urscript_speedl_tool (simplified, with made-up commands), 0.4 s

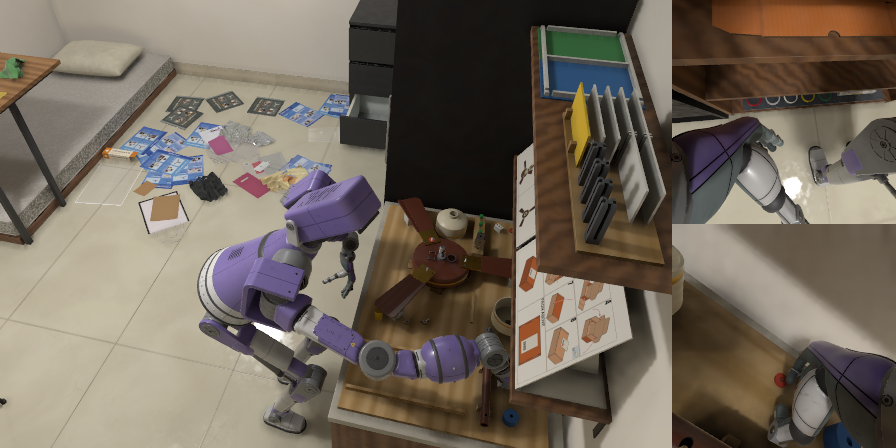R 484 1386 719, 0 100 0, 97 0 -24, 18, tips 17 24 106, 17 71 107, 6 44 74, -10 40 66. L -27 1742 1364, -70 61 -37, -66 -75 4, 96, tips 15 12 123, 21 -106 124, 4 -106 125, -13 -107 122. Base. Camera 2181, -1 71 71, 100 1 0

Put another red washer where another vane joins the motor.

right: speedl(in_tool([0.020, 0.045, 0.010, 0.00, 0.00, 0.00]), a=5)
right: rq_move(206)
right: set_thumb([0.000, 0.000, 0.000])
right: set_index([0.000, 0.000, 0.000])
right: set_middle([0.000, 0.000, 0.000])
right: set_ring([0.000, 0.000, 0.000])
left: speedl(in_tool([0.000, 0.000, 0.000, 0.00, 0.00, 0.00]), a=5)
left: rq_move(0)
left: set_thumb([0.000, 0.000, 0.000])
left: set_index([0.000, 0.000, 0.000])
left: set_middle([0.000, 0.000, 0.000])
left: set_ring([0.000, 0.000, 0.000])
set_base([0.000, 0.000, 0.000])
